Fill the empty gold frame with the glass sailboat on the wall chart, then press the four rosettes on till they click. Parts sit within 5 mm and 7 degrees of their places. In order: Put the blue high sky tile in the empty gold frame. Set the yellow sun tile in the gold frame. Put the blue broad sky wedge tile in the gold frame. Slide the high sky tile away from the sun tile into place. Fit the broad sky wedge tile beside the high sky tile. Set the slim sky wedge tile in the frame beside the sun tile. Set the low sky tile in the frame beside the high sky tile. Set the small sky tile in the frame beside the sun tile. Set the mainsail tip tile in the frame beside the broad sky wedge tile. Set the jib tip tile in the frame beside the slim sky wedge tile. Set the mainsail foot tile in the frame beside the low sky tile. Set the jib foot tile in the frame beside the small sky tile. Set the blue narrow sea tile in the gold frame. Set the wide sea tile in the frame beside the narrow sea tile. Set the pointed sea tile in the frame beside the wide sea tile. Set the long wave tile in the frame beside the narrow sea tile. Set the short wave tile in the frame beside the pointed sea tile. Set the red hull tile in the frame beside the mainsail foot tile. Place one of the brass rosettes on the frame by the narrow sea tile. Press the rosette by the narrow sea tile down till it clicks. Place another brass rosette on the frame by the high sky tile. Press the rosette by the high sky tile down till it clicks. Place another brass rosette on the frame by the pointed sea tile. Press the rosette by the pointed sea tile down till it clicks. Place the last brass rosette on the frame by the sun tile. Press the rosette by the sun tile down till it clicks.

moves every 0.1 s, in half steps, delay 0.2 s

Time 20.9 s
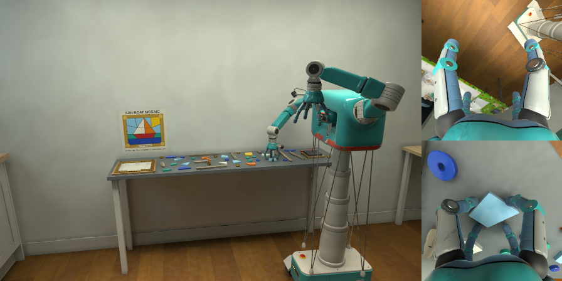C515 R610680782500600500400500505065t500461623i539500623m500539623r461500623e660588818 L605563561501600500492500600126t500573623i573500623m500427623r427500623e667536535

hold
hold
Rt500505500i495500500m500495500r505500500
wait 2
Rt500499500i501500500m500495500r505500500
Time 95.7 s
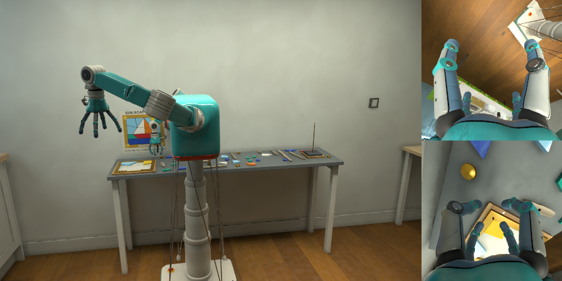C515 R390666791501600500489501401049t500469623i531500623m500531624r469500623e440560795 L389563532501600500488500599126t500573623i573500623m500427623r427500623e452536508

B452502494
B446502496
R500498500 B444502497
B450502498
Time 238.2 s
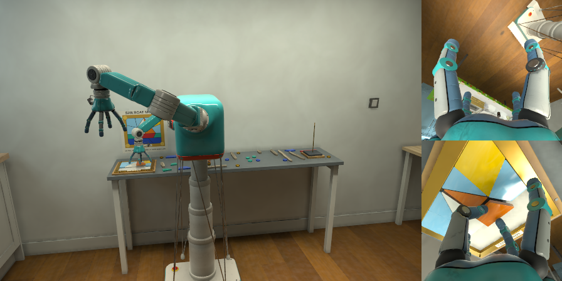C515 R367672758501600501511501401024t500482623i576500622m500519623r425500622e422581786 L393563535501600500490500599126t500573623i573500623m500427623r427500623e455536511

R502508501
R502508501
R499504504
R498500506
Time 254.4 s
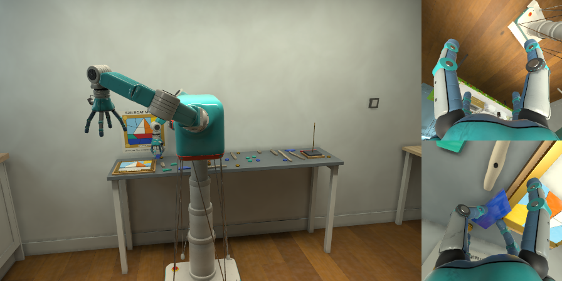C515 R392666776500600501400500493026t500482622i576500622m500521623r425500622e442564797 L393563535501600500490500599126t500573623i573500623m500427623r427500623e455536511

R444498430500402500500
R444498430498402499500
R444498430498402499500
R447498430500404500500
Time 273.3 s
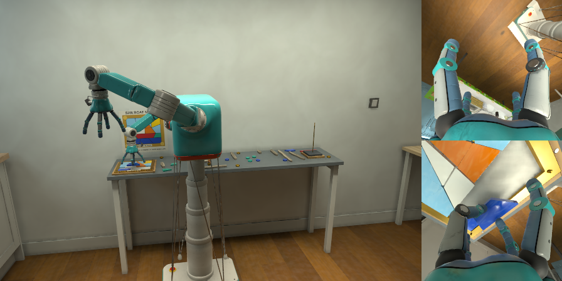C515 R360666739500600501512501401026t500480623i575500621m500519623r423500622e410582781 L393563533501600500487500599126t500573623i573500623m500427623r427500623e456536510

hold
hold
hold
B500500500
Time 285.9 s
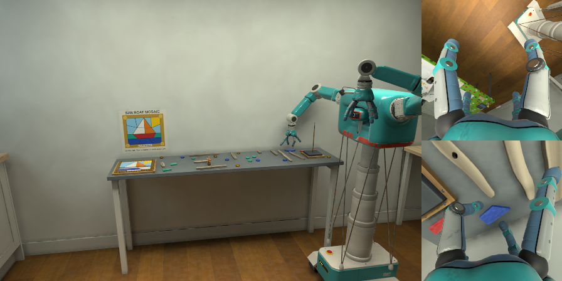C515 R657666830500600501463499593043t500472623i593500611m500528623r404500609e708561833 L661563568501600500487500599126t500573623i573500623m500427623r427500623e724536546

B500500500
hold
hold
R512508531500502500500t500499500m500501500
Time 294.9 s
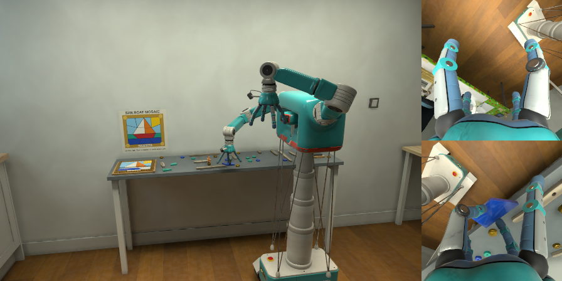C515 R518666730500600501486499599026t500480623i581500620m500519622r420500620e553597788 L548563552501600500486500599126t500573623i573500623m500427623r427500623e607536530

B575500499
B575500499
B574500500
B572500500
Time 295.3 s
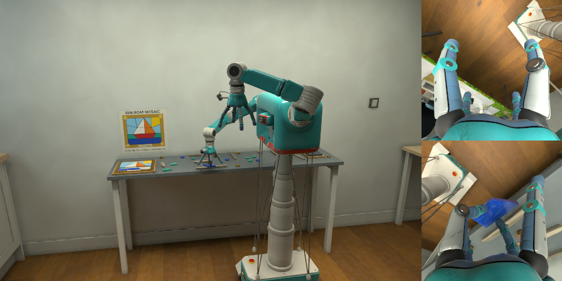C515 R489666726500600501486499599026t500480623i581500620m500519622r420500620e529597784 L520563548501600500486500599126t500573623i573500623m500427623r427500623e583536527

B572500500
B570500500
B567500500
B565500501
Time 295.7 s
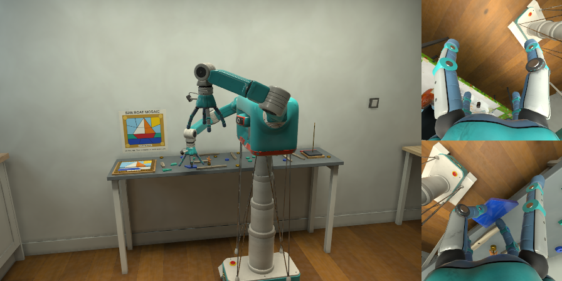C515 R454666721500600501486499599026t500480623i581500620m500519622r419500620e490597779 L485563543501600500486500599126t500573623i573500623m500427623r427500623e544536521

B563500501
B560500501
B556500501
B554500501
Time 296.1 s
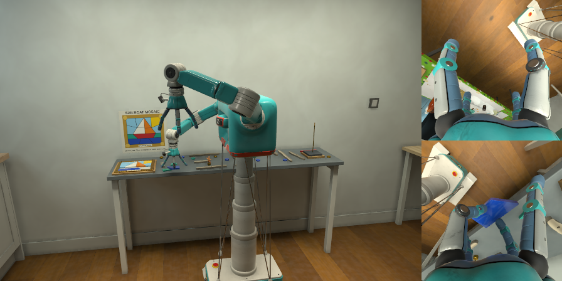C515 R430666717500600501486499599026t500480623i581500620m500519622r419500620e470597776 L461563540501600500486500599126t500573623i573500623m500427623r427500623e524536518

B549500501
B546500501
B542500501
B538500501
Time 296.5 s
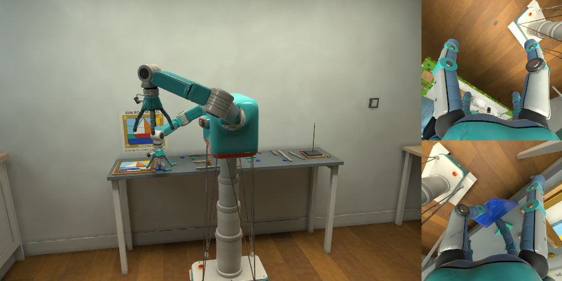C515 R405666714500600501486499599026t500480623i581500620m500519622r419500620e442597772 L435563536501600500486500599126t500573623i573500623m500427623r427500623e496536514

B533500501
B529500501
B524500501
B519500501
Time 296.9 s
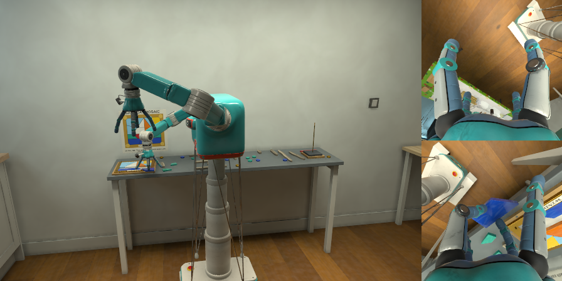C515 R389667711500600501486499599026t500480623i581500620m500519622r419500620e427597770 L420564534501600500486500599126t500573623i573500623m500427623r427500623e482536512

B514500501
B510500500
hold
hold
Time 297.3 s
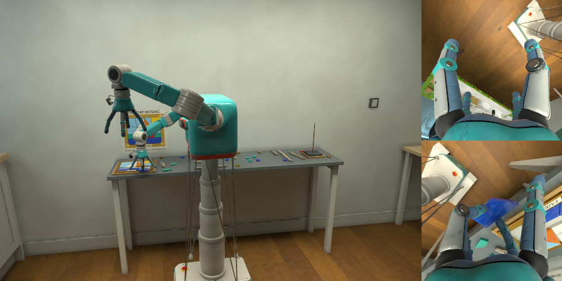C515 R382667710500600501486499599026t500480623i581500620m500519622r419500620e422597769 L413564533501600500486500599126t500573623i573500623m500427623r427500623e476536511

hold
hold
hold
R498498516
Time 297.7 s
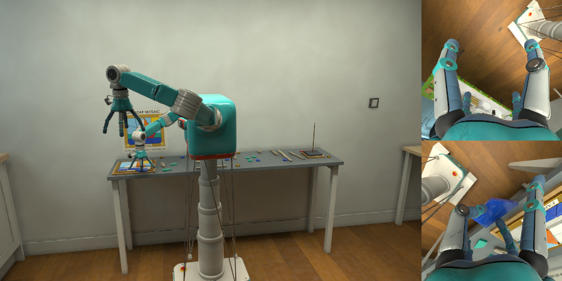C515 R381666710500600501486499599026t500480623i581500620m500519622r419500620e420597769 L412563533501600500486500599126t500573623i573500623m500427623r427500623e475536511

R496496539
R494496574
R489496601
R487496614
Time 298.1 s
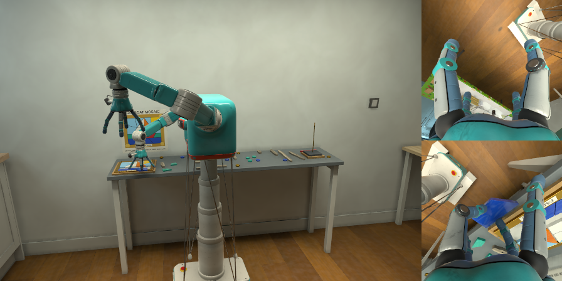C515 R380666716500600501486499599026t500480623i582500620m500519622r419500620e423595773 L412563533501600500486500599126t500573623i573500623m500427623r427500623e475536511

R487496611
R491496585
R495496555
R497498525
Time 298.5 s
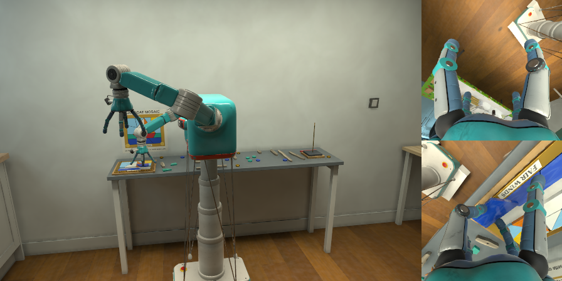C515 R378666736500600501486499599026t500480623i582500620m500519622r419500620e430590781 L412563533501600500486500599126t500573623i573500623m500427623r427500623e475536511

R500498507
hold
hold
hold
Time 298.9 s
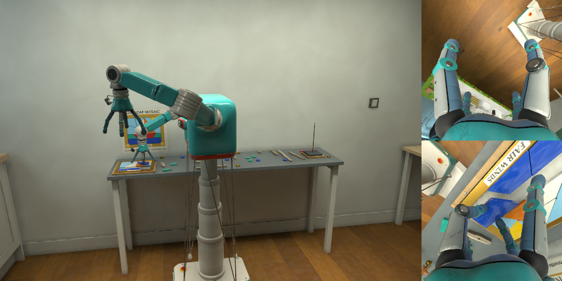C515 R377666744500600501486499599026t500480623i582500620m500519622r419500620e432588784 L412563533501600500486500599126t500573623i573500623m500427623r427500623e475536511

R504508498500502500500
R507520497
R507526497500502500500
R504522498e496508495
R503512500
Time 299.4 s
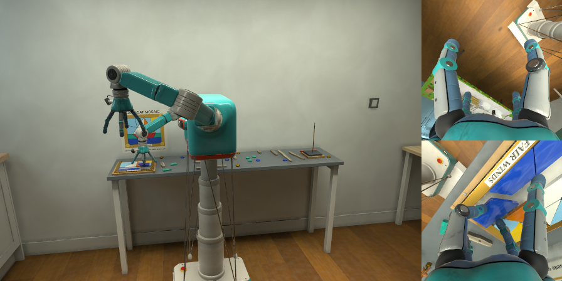C515 R378669744500600501487499599026t500480623i582500619m500519622r419500620e432589783 L412563533501600500486500599126t500573623i573500623m500427623r427500623e475536511

hold
hold
hold
hold
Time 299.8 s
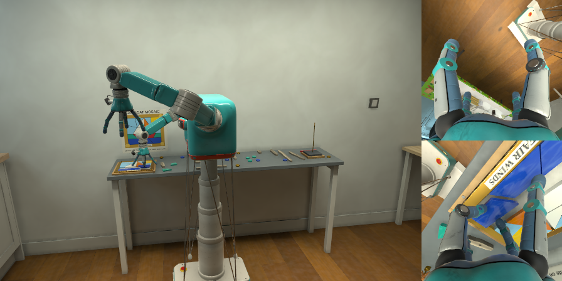C515 R378672743500600501487499599026t500480623i582500619m500519622r419500620e432590783 L412563533501600500486500599126t500573623i573500623m500427623r427500623e475536511

R500500500
R500502500
R503506500
R503508500
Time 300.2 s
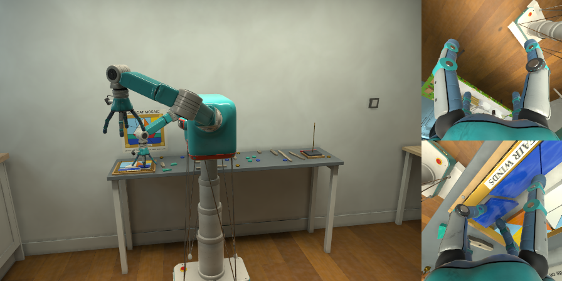C515 R378672743500600501487499599026t500480623i582500619m500519622r418500620e432590783 L412563533501600500486500599126t500573623i573500623m500427623r427500623e475536511

R503508500
R502508497
R505504493
R506500492
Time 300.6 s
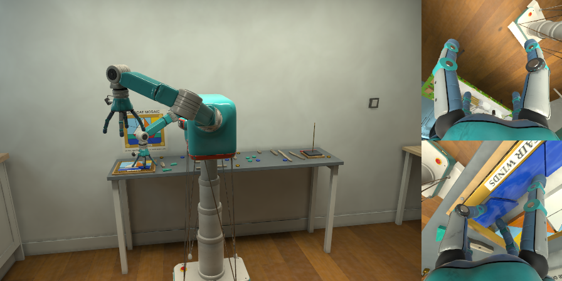C515 R378675743500600501487499599026t500480623i582500619m500519622r418500620e432592782 L412563533501600500486500599126t500573623i573500623m500427623r427500623e475536511

R506496495
hold
hold
hold
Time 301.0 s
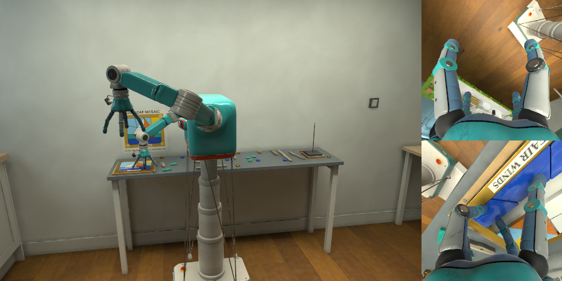C515 R379675742500600501487499599026t500480623i582500619m500519622r418500620e432592782 L412563533501600500486500599126t500573623i573500623m500427623r427500623e475536511

hold
R500498500t500508496i504500498m500487494r496500498
Rt500502498i507500495m500496497r493500495
Rt500494500i511500492m500505500r489500492
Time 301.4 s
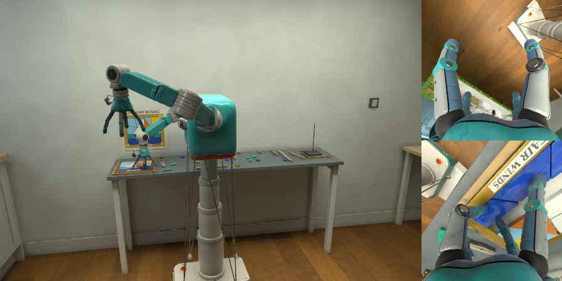C515 R379675742500600501487499599026t500480623i583500619m500519622r418500619e432592782 L412563533501600500486500599126t500573623i573500623m500427623r427500623e475536511

R501498498t500492501i508500494m500509501r492500494
Rt500492501i506500495m500510501r493500495
Ri505500496m500506501r495500495
hold
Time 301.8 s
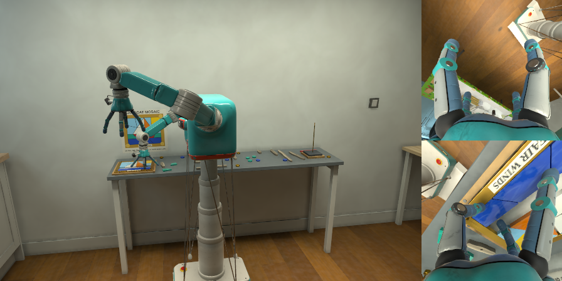C515 R379675742500600501487499599036t500474623i592500612m500524622r408500613e432592782 L412563533501600500486500599126t500573623i573500623m500427623r427500623e475536511

Rr497500497
hold
hold
hold
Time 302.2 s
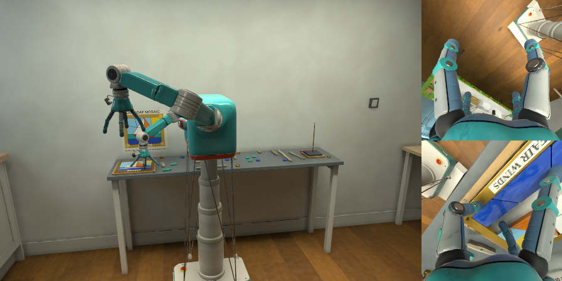C515 R379675742500600501487499599043t500472623i595500610m500528623r407500611e432593782 L412563533501600500486500599126t500573623i573500623m500427623r427500623e475536511

hold
R502492501
R506484502
R523468499500494500500
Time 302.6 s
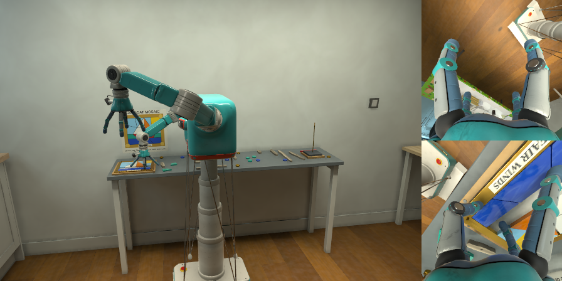C515 R379675742500600501487499599043t500472623i595500610m500528623r407500611e432592782 L412563533501600500486500599126t500573623i573500623m500427623r427500623e475536511

R550450496500488500500
R578452497500482500500
R603474497500476500500
R614492498498472499500
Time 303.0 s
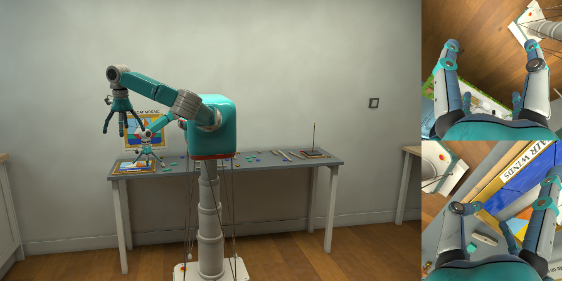C515 R386668742499600501481499598043t500472623i595500609m500528623r407500611e435588785 L412563533501600500486500599126t500573623i573500623m500427623r427500623e475536511

R616498497498472499500
R594498496500476497500
R566498498501484498500
R534498500500492500500
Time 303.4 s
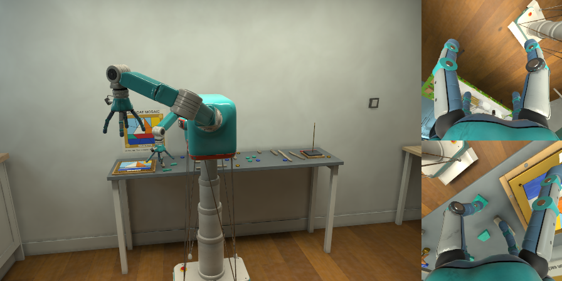C515 R409666741499600501462499593043t500471623i595500609m500528623r407500611e445580793 L412563533501600500486500599126t500573623i573500623m500427623r427500623e475536511

R513498499
hold
hold
hold
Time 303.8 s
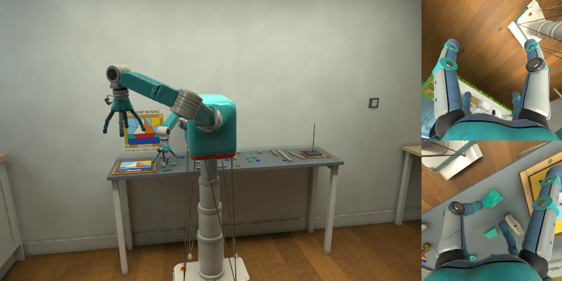C515 R416666741499600501457499590043t500472623i595500609m500528623r407500611e449578795 L412563533501600500486500599126t500573623i573500623m500427623r427500623e475536511

hold
hold
hold
R500498500
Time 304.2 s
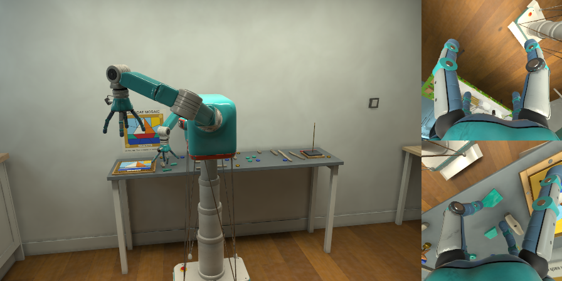C515 R416666741500600501457499590043t500472623i595500609m500528623r407500611e449578795 L412563533501600500486500599126t500573623i573500623m500427623r427500623e475536511

hold
hold
R501508496500502500500t500503500m500497500r497500497
R500522493500504500500t500503499m500495499e491522491
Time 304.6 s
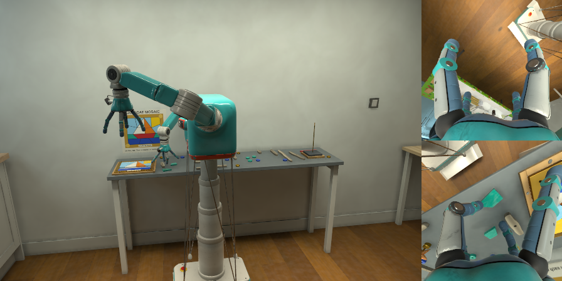C515 R416666741500600501457499590043t500472623i595500609m500528623r407500611e449578795 L412563533501600500486500599126t500573623i573500623m500427623r427500623e475536511

R502540494t500502500m500497500e493532490
R501550498t500503500m500496499r497500497e495536489
R502544501t500507498i499500501m500490497r499500499
R502530501t500501500i501500499m500498500r497500497
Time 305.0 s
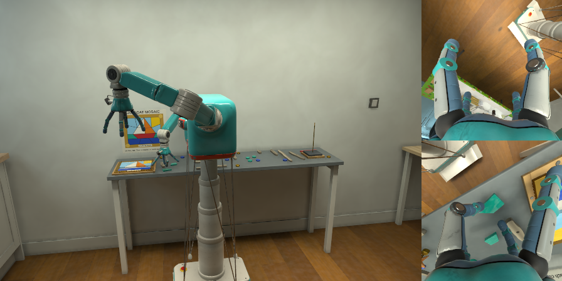C515 R415673739500600501459499591037t500474623i595500609m500525623r407500612e448582793 L412563533501600500486500599126t500573623i573500623m500427623r427500623e475536511

R500514500t500498501m500503501
Rr494500495
Ri502500498
Rr497500497
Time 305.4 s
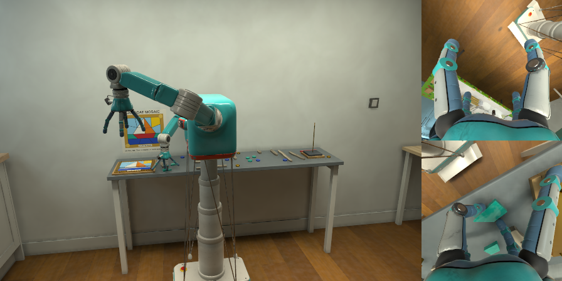C515 R415679740500600501459499591033t500476623i595500610m500522622r408500612e448587792 L412563533501600500486500599126t500573623i573500623m500427623r427500623e475536511

Rr498500498
hold
Rr497500497
hold
